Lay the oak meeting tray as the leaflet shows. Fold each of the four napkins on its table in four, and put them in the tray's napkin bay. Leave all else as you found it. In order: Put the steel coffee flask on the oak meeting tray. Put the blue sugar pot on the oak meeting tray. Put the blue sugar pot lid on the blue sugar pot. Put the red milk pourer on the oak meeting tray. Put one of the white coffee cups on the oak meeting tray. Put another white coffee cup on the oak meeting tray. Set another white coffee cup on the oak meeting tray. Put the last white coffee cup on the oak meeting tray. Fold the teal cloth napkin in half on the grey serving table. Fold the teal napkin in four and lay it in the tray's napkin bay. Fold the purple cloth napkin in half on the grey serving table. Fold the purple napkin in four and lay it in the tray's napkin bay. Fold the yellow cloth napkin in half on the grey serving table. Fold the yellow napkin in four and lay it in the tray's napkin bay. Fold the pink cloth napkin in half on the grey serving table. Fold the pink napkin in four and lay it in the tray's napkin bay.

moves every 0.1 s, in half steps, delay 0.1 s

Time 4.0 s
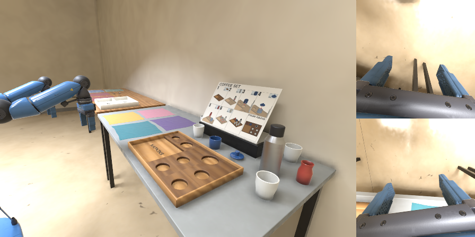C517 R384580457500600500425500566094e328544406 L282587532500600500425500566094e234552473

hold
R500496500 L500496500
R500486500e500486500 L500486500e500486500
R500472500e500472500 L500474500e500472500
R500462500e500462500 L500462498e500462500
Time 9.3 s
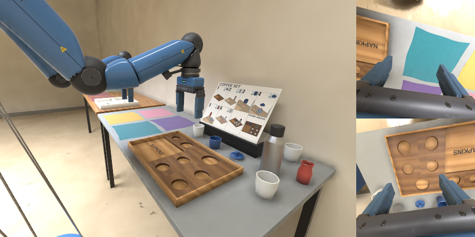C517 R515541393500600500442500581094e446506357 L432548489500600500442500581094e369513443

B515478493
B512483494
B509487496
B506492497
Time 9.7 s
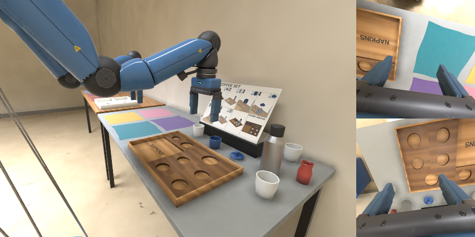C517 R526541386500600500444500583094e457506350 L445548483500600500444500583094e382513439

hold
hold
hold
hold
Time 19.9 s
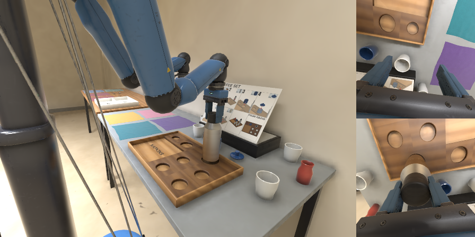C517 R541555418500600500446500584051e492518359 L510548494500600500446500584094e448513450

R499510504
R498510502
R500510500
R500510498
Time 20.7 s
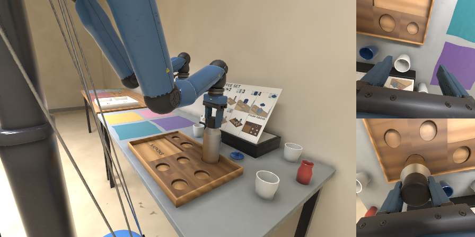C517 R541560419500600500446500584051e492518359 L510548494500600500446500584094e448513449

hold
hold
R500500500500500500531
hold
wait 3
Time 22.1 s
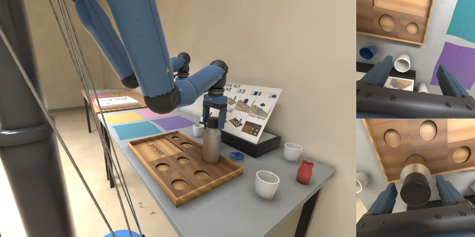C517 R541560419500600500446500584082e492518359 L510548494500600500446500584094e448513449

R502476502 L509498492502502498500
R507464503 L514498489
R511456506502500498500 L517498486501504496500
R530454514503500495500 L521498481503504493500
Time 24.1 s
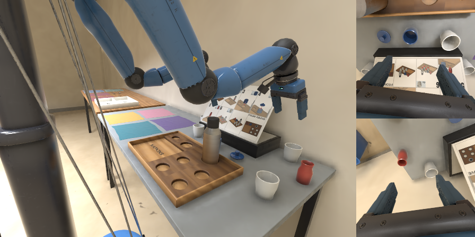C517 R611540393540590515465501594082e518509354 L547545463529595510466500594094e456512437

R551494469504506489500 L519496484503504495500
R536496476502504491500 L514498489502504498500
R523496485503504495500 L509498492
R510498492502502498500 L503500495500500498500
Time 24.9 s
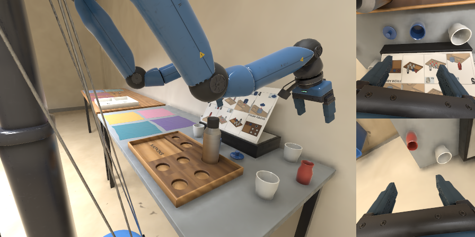C517 R622539386547587515469500595082e521508351 L551545459533594511469500595094e457512436

hold
R500502500 L500502500
R500510500e500512500 L500510500e500512500
R500524500e500526500 L500522500e500526500
R500536500e500538500 L500534500e500538500
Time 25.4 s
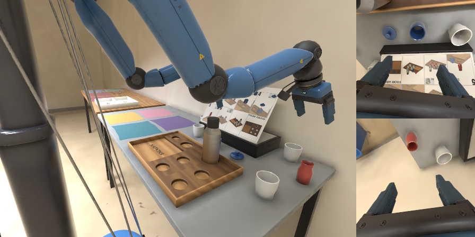C517 R622542386547587515469500595082e521511352 L551548459532594511469500595094e457514436

R500544500e500542500 L500544500e498542500
R500552500e498544500 L500554500e496544499
R500550500e498542500 L500550500e498542498
R498544500e498542500 L500542500e498542500
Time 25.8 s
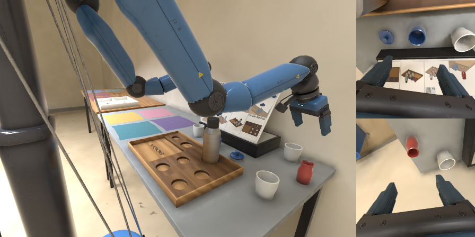C517 R622553386547587515469500595082e520520351 L551559460532594511469500595094e457524436

R498538500e500542500 L498538500e500542500
R500538500e500542500 L498540498e500542500
R500538500e500540500 L500540498e500542500
R500540500e500540500 L500540500e500540500
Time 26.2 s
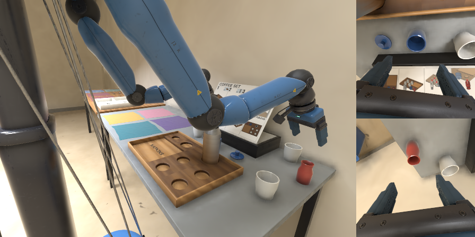C517 R622561386548587515469500595082e520527351 L551567459532594511469500595094e457531436

R500540500e500540500 L500538500e500540500
R500538498e500540500 L500538500e500540500
R500536498e500540500 L500538500e500540500
R500538500e500540500 L500538500e500540500
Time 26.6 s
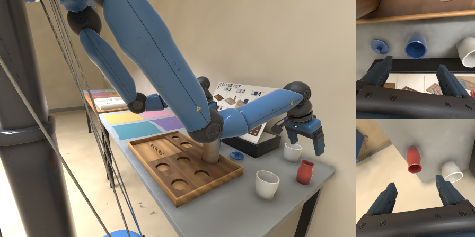C517 R622569386547587515469500595082e520536351 L551576459532594511469500595094e457540436

R500540500e500540500 L500540500e500540500
R498538500e500540500 L500538500e500540500
R498530500e500540502 L500528500e502538502
R500518500e502528502 L500516500e502528502
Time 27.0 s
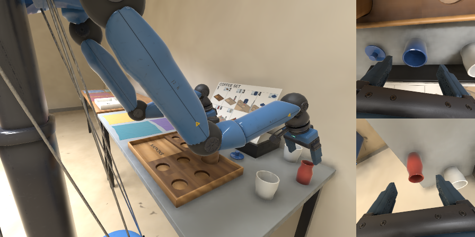C517 R622578386547587515469500595082e520545351 L551584459532594511469500595094e457549436

hold
hold
hold
hold
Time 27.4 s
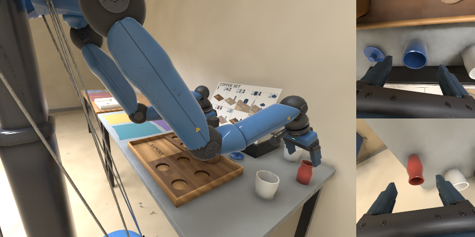C517 R622579386548587515469500595082e521548352 L551585459533594511469500595094e457552436

hold
L504512501
L509524502
L515534503
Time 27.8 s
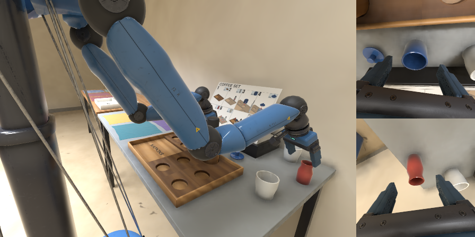C517 R622579386547587515469500595082e521548352 L552588460532594511469500595094e458552436

L517542504
L517544504
L513540505
L509534504
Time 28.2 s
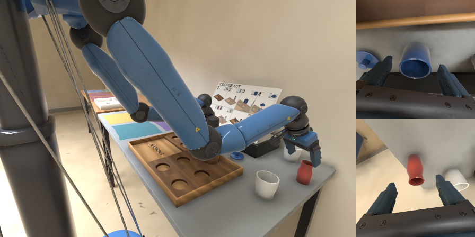C517 R622580386547587515469500595082e521548352 L556596461532594511469500595094e459551436

L504526501
L502514500
hold
hold
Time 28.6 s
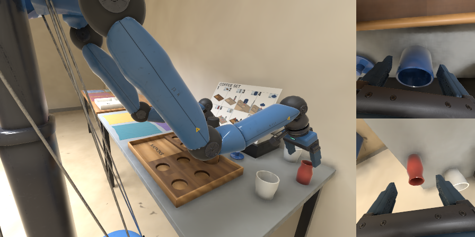C517 R622580386547587515469500595082e521548352 L557601461532594511469500595094e460551436

hold
hold
L500500500500500500494
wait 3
L500498500500500500494
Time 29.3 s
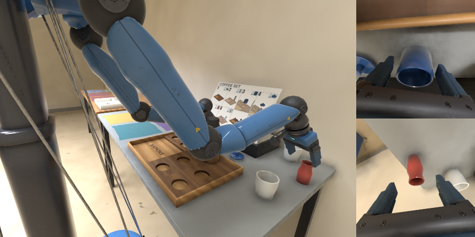C517 R622580386547587515469500595082e521548352 L557601461532594511469500595088e460551436

hold
L498500500500500500494
hold
L500500500500500500494
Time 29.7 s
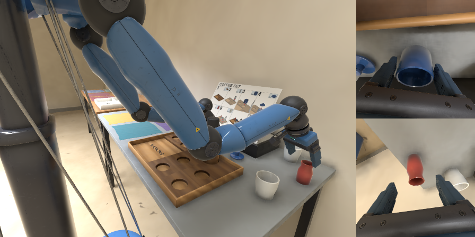C517 R622580386547587515469500595082e521548352 L557601461532594511469500595076e460551436

hold
L500500500500500500494
hold
hold
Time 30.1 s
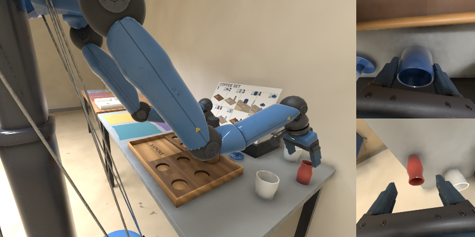C517 R622580386547587515469500595082e521548352 L557601461532594511469500595069e460551436

hold
L500490500500500500494
L500478500
L500462500
L496452499
L485450497
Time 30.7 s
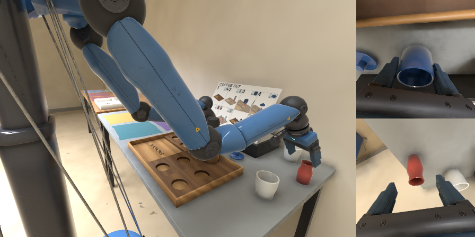C517 R622580386547587515469500595082e521548352 L557597461532594511469500595069e460550436

L471456496
L444472496
L421490494
R498498500 L412500492
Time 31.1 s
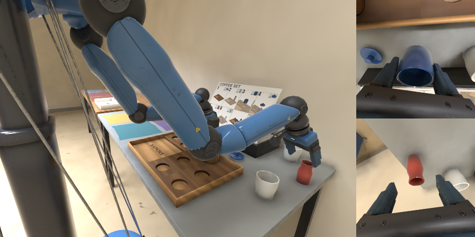C517 R622580386547587515469500595082e521548352 L550588460533594511469500595069e456553436

L412504492
L416504491
L425504494
L440506495
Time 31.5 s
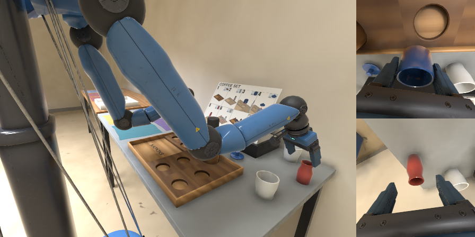C517 R622579386547587516469500595082e521548352 L529588458533594511469500595069e436561432

L454508496
L465512497
L473516498
L481516498
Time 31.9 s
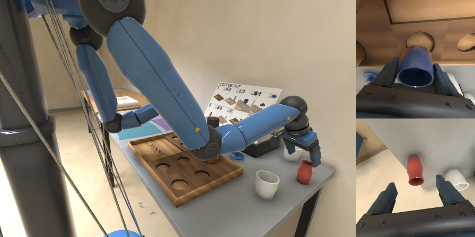C517 R622580386547587515469500595082e521548352 L520590458532594511469500595069e429563430

L485516499
L492508500
hold
hold
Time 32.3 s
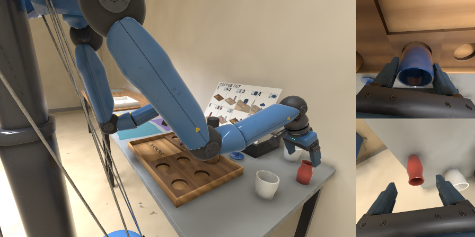C517 R622580386547587515469500595082e521548352 L516593457532594511469500595069e425563429

L502506500
L502512502
L500512500
L500512500
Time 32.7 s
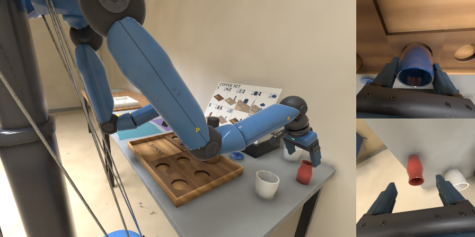C517 R622580386547587515469500595082e521548352 L517595458532594511469500595069e425563429

L500512500
L500510500
L500510500
L500510500
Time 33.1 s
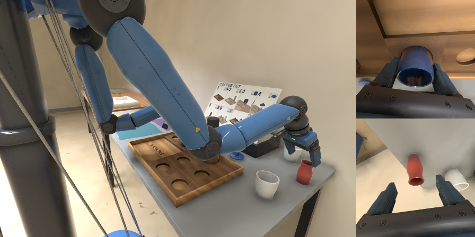C517 R622580386547587515469500595082e521548352 L517598458532594511469500595069e424563429

hold
hold
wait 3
L498498498
hold
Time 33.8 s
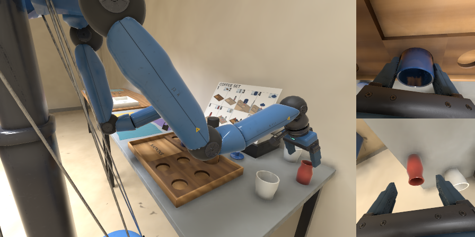C517 R622580386547587515469500595082e521548352 L517599458532594511469500595069e424564429

hold
hold
L498500500500500500521
hold
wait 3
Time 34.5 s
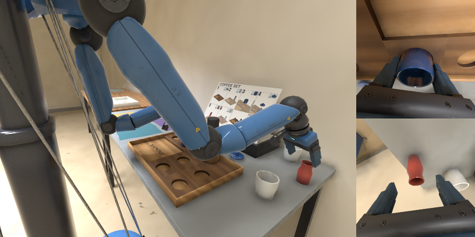C517 R622580386547587515469500595082e521548352 L517599458533594511469500595069e424564429

hold
hold
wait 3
L500488500
L500474500
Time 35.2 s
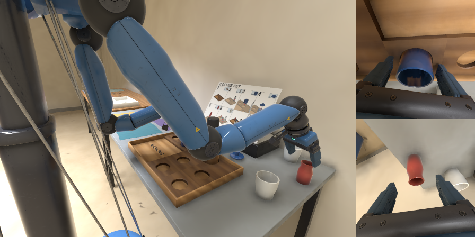C517 R622580386547587515469500595082e521548352 L517599458532594511469500595090e424564429

L500458500
L502448500500502500497
L512446499500508500500
L524452499500514498500
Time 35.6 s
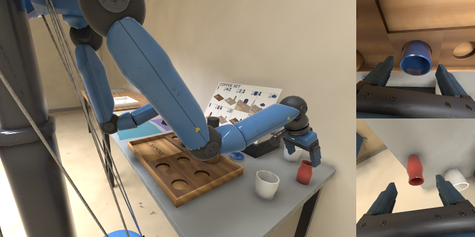C517 R622580386547587515469500595082e521548352 L517589458533594510471500596090e428563430

L539466502500522498500
L551482501499530496494
L555492500499534496500
L556494502499534496494
